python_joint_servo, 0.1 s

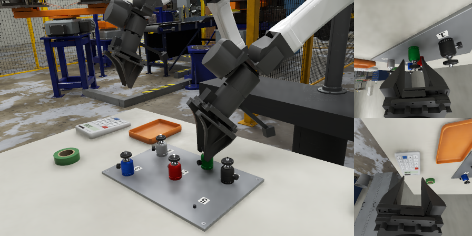R joints -8 25 86 39 89 -1, 521 -363 133, 49 -5 -87, 12 99 1, 44. L joints 31 43 85 9 94 5, 550 16 43, 62 -29 -73, 42 91 -1, 44. Camera 973 473 354, -57 -75 -34, -78 62 -5
right.servo_j([-0.143, 0.439, 1.498, 0.686, 1.551, -0.011])
right.gripper.move(0.044)
left.servo_j([0.539, 0.753, 1.475, 0.159, 1.639, 0.086])
left.gripper.move(0.044)

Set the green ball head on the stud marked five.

left.servo_j([0.539, 0.770, 1.491, 0.131, 1.639, 0.086])
